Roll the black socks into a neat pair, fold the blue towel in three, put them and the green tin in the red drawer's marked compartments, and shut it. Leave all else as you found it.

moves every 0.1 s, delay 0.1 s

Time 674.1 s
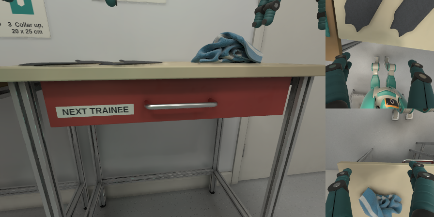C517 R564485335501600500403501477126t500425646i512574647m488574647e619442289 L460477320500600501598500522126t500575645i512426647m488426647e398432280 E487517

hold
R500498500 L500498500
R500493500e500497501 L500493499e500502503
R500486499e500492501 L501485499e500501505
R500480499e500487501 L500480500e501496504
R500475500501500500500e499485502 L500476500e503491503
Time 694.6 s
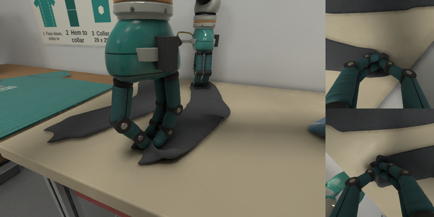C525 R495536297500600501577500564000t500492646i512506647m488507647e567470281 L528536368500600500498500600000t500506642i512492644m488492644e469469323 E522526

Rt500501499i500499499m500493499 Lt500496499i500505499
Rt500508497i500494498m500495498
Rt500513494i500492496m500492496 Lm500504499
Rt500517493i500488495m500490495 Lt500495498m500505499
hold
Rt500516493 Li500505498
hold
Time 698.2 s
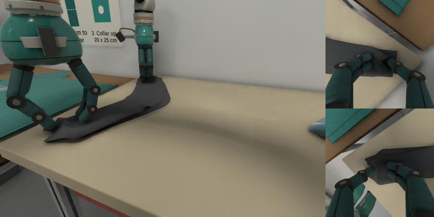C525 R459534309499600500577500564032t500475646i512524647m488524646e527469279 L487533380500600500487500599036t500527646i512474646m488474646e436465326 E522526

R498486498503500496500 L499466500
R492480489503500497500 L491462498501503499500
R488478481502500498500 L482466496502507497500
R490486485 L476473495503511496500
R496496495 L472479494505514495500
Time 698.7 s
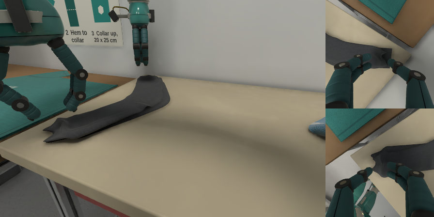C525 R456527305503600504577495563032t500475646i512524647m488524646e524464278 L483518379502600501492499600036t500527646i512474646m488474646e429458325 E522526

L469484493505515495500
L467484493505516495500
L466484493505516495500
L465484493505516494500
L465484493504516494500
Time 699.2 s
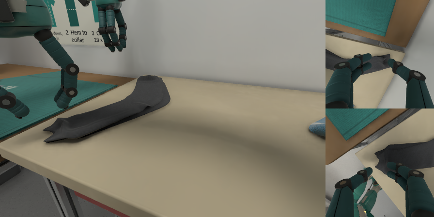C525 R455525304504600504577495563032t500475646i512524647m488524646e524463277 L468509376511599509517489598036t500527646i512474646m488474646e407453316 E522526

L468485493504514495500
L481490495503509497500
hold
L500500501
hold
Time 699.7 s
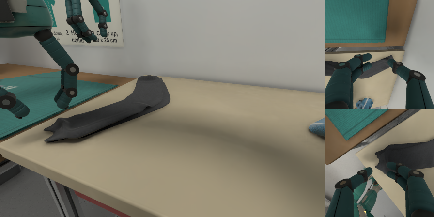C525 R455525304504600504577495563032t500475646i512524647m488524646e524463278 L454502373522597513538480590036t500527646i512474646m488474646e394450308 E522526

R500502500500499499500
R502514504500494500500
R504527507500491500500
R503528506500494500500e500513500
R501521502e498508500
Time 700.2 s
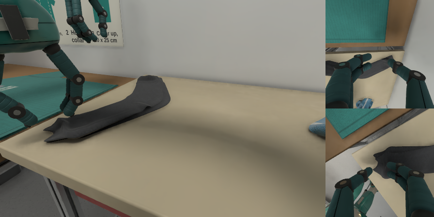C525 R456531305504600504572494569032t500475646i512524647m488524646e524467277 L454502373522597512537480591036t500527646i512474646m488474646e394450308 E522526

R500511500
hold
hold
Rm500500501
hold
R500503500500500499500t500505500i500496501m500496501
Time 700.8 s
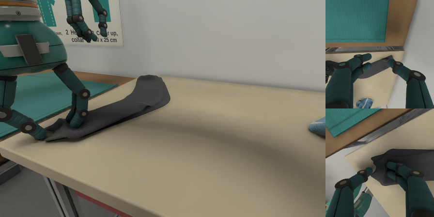C525 R456536306504600504571494570032t500475645i512524646m488524646e523469277 L454502373521597513537480591036t500527646i512474646m488474646e394450308 E522526

R500503500502500498500i500496500
R499503499503500497500t500505500i500495500m500495500 L500500500
Rt500505500i500495500m500494500
Rt500505500i500495500m500494500
Rt500504500i500495500m500495500
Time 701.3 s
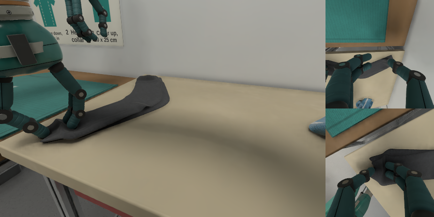C525 R456536306507599507571490570022t500481645i512520647m488520647e522468277 L454502373521597512537480591036t500527646i512474646m488474646e394450308 E522526

Rt500504500i500495500m500495500
R500503500500500500500t500504500i500495500m500495500
Rt500504500i500495500m500495500
Rt500504500i500495500m500495500
Rt500504500i500495500m500495500
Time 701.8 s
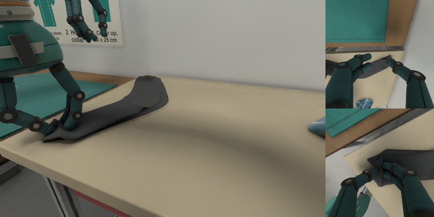C525 R456536306507599508571489570011t500486645i512514646m488514647e522468277 L454502373521597512537480591036t500527646i512474646m488474646e394450308 E522526

Rt500504500i500496500m500495500
Rt500504500i500496500
Rt500505500i500496500m500496500
Rt500505500i500496500m500496500
Rt500506499i500496500m500501500
Rt500504499i500495500
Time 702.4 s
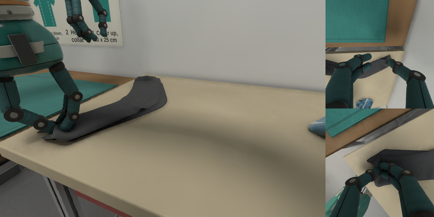C525 R456536306507599508571489570000t500492646i512508647m488509647e522468277 L454502373521597513537480591036t500527646i512474646m488474646e394450308 E522526

R498503497499500501500t500505498i500498499m500497499
R489500484496500504500t500508496i500494497m500493498
R482495473492500508500t500513494i500491496m500489497
R487488480488500511500t500513493i500490496m500489496
R499483495487500513500
R508483506486500514500
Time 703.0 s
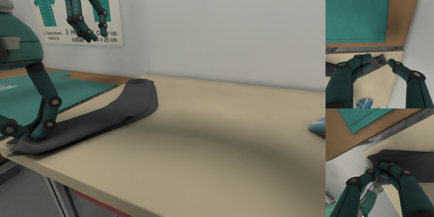C525 R451533298497600498571503571000t500493646i512507646m488508647e524469278 L454502373522597512537480591036t500527646i512474646m488474646e394450308 E522526

R512485510486500514500
R513489512486500514500
R514494512486500514500
R515498514486500514500
R517501515487500513500
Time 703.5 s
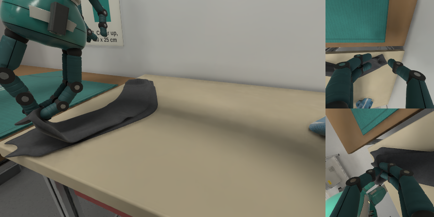C525 R456526302472592473565539565000t500493646i512507646m488508647e537476281 L454502373522597513537480591036t500527646i512474646m488474646e394450308 E522526

R518505516487500513500
R519509516487500513500
R518512516488500512500
R517514515490500510500
R514514512492500508500
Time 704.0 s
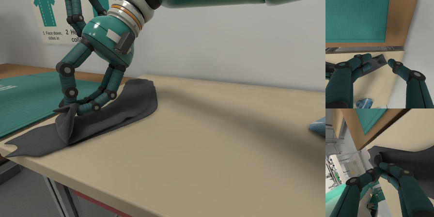C525 R465529310452573452552568552000t500493646i512507646m488507647e540485279 L454502373521597512537480591036t500527646i512474646m488474646e394450308 E522526

R507508506
R502502501499500501500
hold
hold
hold
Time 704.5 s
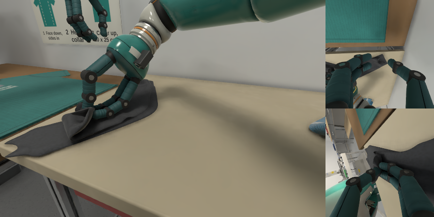C525 R469532313446566447546575546000t500493646i512507646m488507647e535485278 L454502373521597513537480591036t500527646i512474646m488474646e394450308 E522526

hold
Rt500510495i500494497m500493497
Rt500498498i500504499m500503499
Rt500485500i500515500m500515500
Rt500480500i500519501m500518500
Rt500482501i500517501m500517501
hold
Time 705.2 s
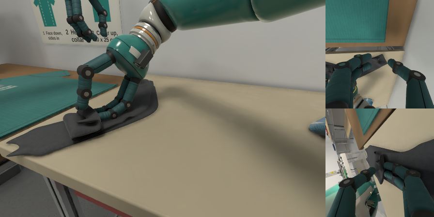C525 R469532313446566447547575546023t500479646i512519646m488519646e535485278 L454502373522597512537480591036t500527646i512474646m488474646e394450308 E522526

Rt500497500i500508501m500508501
Ri500507501m500507501
Rm500507501
Ri500507501
Rm500507501
Ri500507501
R502502502501500499500m500508501
R504499504503500497500i500507501
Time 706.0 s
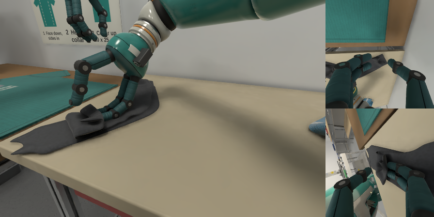C525 R469532313447566447547575547035t500473646i512525646m488525646e535485279 L454502373521597512537480591036t500527646i512474646m488474646e394450308 E522526

R505494505506500493500
R506487505510500490500i500505500m500505500
R504481504512500488500i500501500m500502500e517480507
R500480501513500487500i500497500m500496500
R495483496513500487500i500495500m500495500
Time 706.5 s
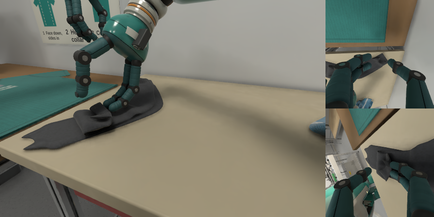C525 R471527316457580458556560556041t500473646i512531647m488532647e541480281 L454502373522597512537480591036t500527646i512474646m488474646e394450308 E522526

R490488492512501487500
R486492491512502487500
R483495489512503486500
R482495488513503486500
R482495488513502487500
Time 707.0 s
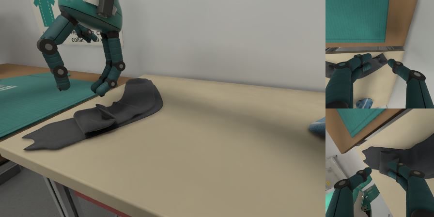C525 R466521312479596479570530565037t500473646i512527647m488527647e540469282 L454502373521597512537480591036t500527646i512474646m488474646e394450308 E522526

R482496488512502487500
R482497488512502486500
R486497490510502489500
R493498495
hold
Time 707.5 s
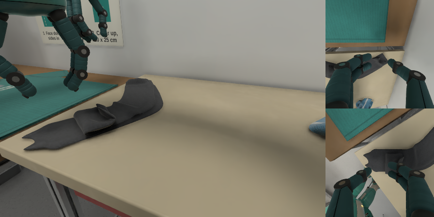C525 R458519307501600501575499566037t500473646i512526647m488527647e526460278 L454502373521597512537480591036t500527646i512474646m488474646e394450308 E522526

hold
hold
R495515495499502500500e495506499
R490529491499504500500e492513497
R489534490500505500500e491517497
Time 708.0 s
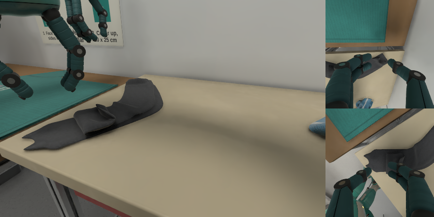C525 R457521306503600502577497564037t500473646i512526647m488527647e525461278 L454502373521597512537480591036t500527646i512474646m488474646e394450308 E522526

R491530491500504501500e492516498
R495525495
R498518498500501500500
R500511500
Rm500499500
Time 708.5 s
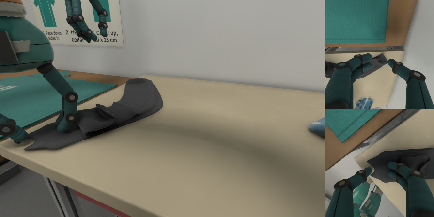C525 R453536302502600502580497560037t500473646i512526647m488527647e521469276 L454502373521597512537480591036t500527646i512474646m488474646e394450308 E522526

Rm500499500
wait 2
Rt500505500i500495500m500495500
hold
Rt500505500i500495500m500495500
Rt500505500i500495500m500495500
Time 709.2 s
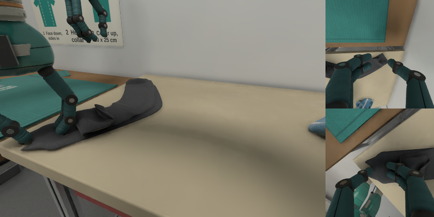C525 R453536303503600502580497560029t500476646i512522646m488523646e521469276 L454502373521597512537480591036t500527646i512474646m488474646e394450308 E522526

Rt500505500i500495500m500496500
Rt500505500m500496500
Rt500505500i500496501m500496501
Rt500505500i500496501m500496501
Rt500505500i500496500m500496500
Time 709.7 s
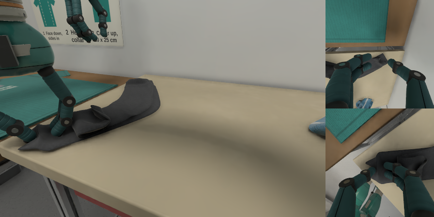C525 R453536303502600502580497560017t500483646i512517646m488517646e521469276 L454502373521597512537480591036t500527646i512474646m488474646e394450308 E522526

Rt500505500i500495500m500495500
Rt500505500i500495500m500495500
Rt500505500
Rt500505500i500496501m500496501
Rt500505500i500496501m500496501
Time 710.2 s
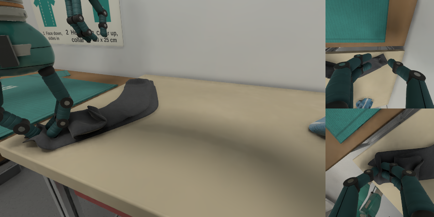C525 R453536303502600502580497560005t500489646i512511646m488511646e521469276 L454502373521597512537480591036t500527646i512474646m488474646e394450308 E522526

Rt500505499i500496500m500496500
Rt500506500i500495500m500495500
Rt500507499i500494500m500494500
Rt500502499m500499500
Rt500507497i500495498m500495498
Rt500513494i500492496m500491496
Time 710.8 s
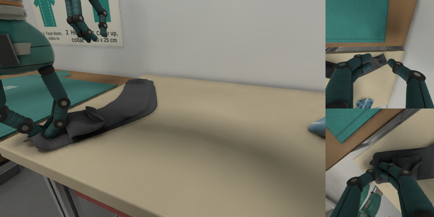C525 R453536303502600502580497559000t500492647i512506648m488508647e521469277 L454502373521597513537480591036t500527646i512474646m488474646e394450308 E522526

Rt500517492i500489495m500488495
hold
hold
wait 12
R503495502495499506500
R506486504491499511500
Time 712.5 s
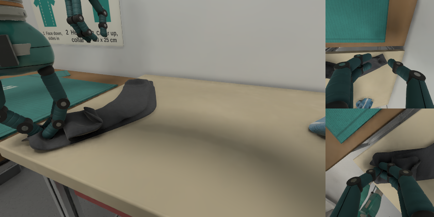C525 R453536302501600501580498560000t500493647i512506647m488506647e521469277 L454502373522597513537480591036t500527646i512474646m488474646e394450308 E522526

R509481507490499513500
R509482507490498514500
R510486508490498514500
R511491509489499513500
R513495510489499513500
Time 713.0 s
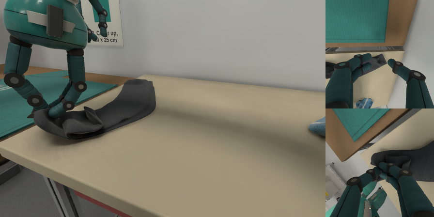C525 R457528306477596483575529559000t500493647i512506647m488506647e535472281 L454502373522597513537480591036t500527646i512474646m488474646e394450308 E522526

R514497510490498513500
R514500510490498513500
R514502511489499513500
R516506512489499513500
R518509514489498513500
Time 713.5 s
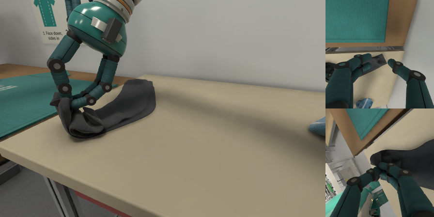C525 R464527311456582464563557552000t500493647i512506647m488506646e544480281 L454502373522597513537480591036t500527646i512474646m488474646e394450308 E522526

R518513514490498512500
R517516513491499511500
R511512508494499507500
R504506503497500503500
hold
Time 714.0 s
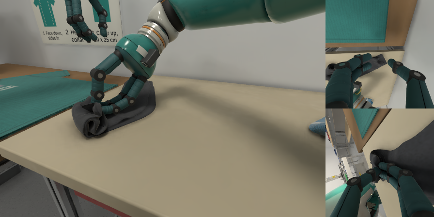C525 R471532316443566451549575543000t500493647i512506647m488506646e539486279 L454502373521597512537480591036t500527646i512474646m488474646e394450308 E522526

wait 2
Rt500510494i500494496m500495497
Rt500496498i500506499m500507500
Rt500483499i500517500m500518500
Rt500480500i500520501m500520501
Rt500482500i500516500m500516500
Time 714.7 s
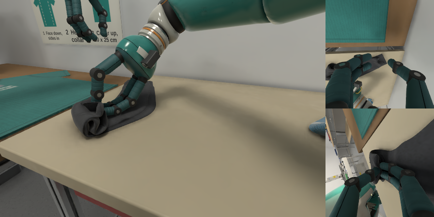C525 R471533316443566451550575543000t500492645i512508646m488508646e538486279 L454502373522597512537480591036t500527646i512474646m488474646e394450308 E522526

R501500500t500492500i500510500m500510500
Ri500509500m500509500
R501502501500500500500i500508501m500508501
Ri500508501m500508501
Rm500508501
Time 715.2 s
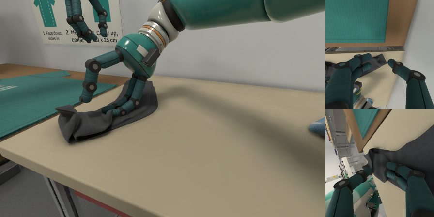C525 R471532317443566451550575543034t500473646i512524646m488524646e538485279 L454502373521597512537480591036t500527646i512474646m488474646e394450308 E522526

Ri500507501
Ri500507501m500507501
R502501502501500498500i500507501m500507502
R505498503504500496500i500507501
R506492504507501492500m500507502
R507486505509502488500i500504501m500504501
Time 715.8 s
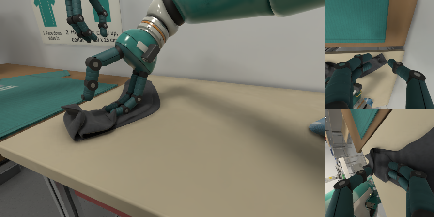C525 R473531317446570454553571546039t500473646i512529647m488529647e540485279 L454502373522597512537480591036t500527646i512474646m488474646e394450308 E522526

R505481503511502486500i500500501m500501500e517478506
R503480500512501486500i500496500m500496499
R515480495511498489500i500495500m500495499
R533480489509494492500i500496499m500495499
R546480486508492494500
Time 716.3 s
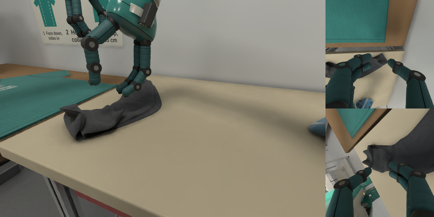C525 R479521317464589470567546559038t500473646i512528647m488528647e551475282 L454502373522597512537480591036t500527646i512474646m488474646e394450308 E522526

R549482485508491494500
R548483484507490494500e545485493 L501503490500502501500
R548483484507490494500 L502507477499506502500
R549482484507490494500 L503510464499509504500
R549483484507490494500 L504511455499511505500
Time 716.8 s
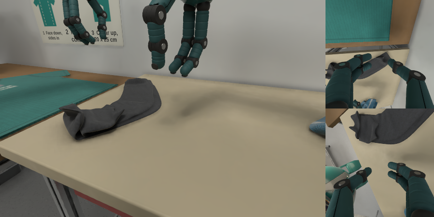C525 R503513310478595479561531573036t500473646i512526646m488526647e576468279 L454503368521597511541481589036t500527646i512474646m488474646e392450306 E522526

R548483484507491494500 L504513450499512505500
R548483484507491494500 L504514450499512505500e488493486
R548483484507490494500 L505514450498512505500
R548483485507490494500 L505514449498513505500
R549484484507491494500e535485472 L505515449498513505500
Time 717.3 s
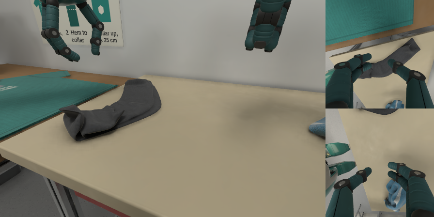C525 R532503301492599492547511587036t500473646i512526646m488526647e597461269 L457512339512599506563487577036t500527646i512474646m488474646e386447299 E522526

R548483484507491494500e534476467 L505513450498512505500
R534488489505494496500e523479474 L505513449498512505500
R514495496502497498500e509488488 L504513450499512505500
Re501496498 L503511465499509503500
L501505486
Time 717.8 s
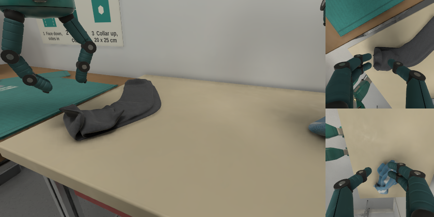C525 R549497295500600500538500593036t500473646i512526646m488526647e611452256 L458519312504600503580495560036t500527646i512474646m488474646e384447297 E522526

hold
hold
hold
hold
Le500506501
hold
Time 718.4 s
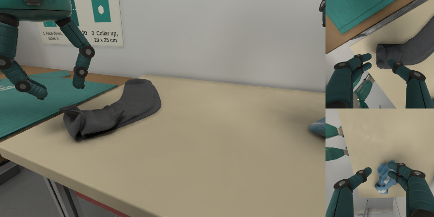C525 R549497295500600500538500593036t500473646i512526646m488526647e611452256 L459520311504600503580496559036t500527646i512474646m488474646e384448297 E522526

Le498510501
hold
Le498511501
Le499514502
hold
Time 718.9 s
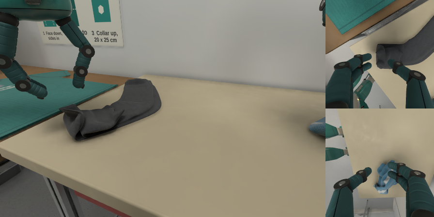C525 R549497295500600500538500593036t500473646i512526646m488526647e611452256 L459520311504600503580496559036t500527646i512474646m488474646e383452298 E522526

L501500500e501513503
L501500500e500518503
Le499520503
Le501519502
Le500522502
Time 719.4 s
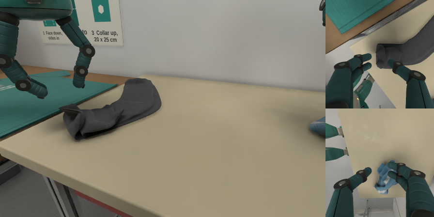C525 R549497296500600500538500593036t500473646i512526646m488526647e611452256 L459519311503600503580496559036t500527646i512474646m488474646e383460299 E522526

Le502526503
Le503527503
L504508505500499499500e505529504
L510516515502498497500e505526504
R500500500 L513526517504497496500
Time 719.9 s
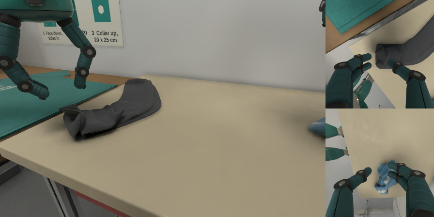C525 R549497295500600500538500593036t500473646i512526646m488526647e611452256 L459521312504600503580495560036t500527646i512474646m488474646e384474300 E522526

L513531512505497495500
L509526504504498496500
L502517495
L498509489
L496506484m500499501
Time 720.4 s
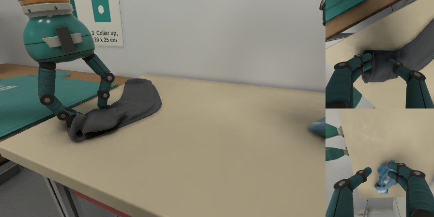C525 R549497295500600500538500593036t500473646i512526646m488526647e611452256 L465533316511599509577486562036t500527646i512474646m488475646e385484300 E522526

L496505483
L497505484i500497502e497509494
L499505486499501500500i500496502m500493503e505548489
L497505490499500500500i500495502m500492503e509560485
L497505494499499500500i500493503m500491504e505536488
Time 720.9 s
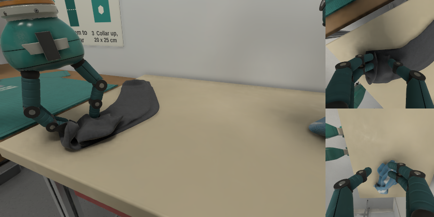C525 R549497295500600500538500593036t500473646i512526646m488526647e611452256 L463534310511599509577486562031t500527646i512478645m488479645e384491297 E522526

Lm500490504
Li500491503m500489503
Lt500499500i500495502m500493503
Lt500495500i500502501m500502501
Li500503501m500503501
